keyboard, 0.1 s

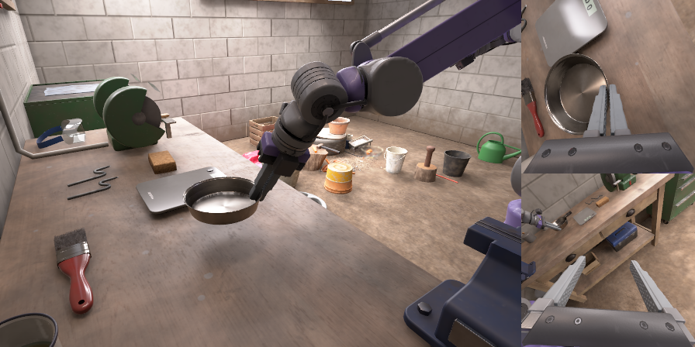R 503 125 978, -85 50 -17, 6 41 91, 80. L -9 288 533, -39 87 31, 92 32 23, 5. Camera 363, -1 42 91, 100 1 0

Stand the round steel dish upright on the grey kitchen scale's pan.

L> a14 r2 w19 q2 x5
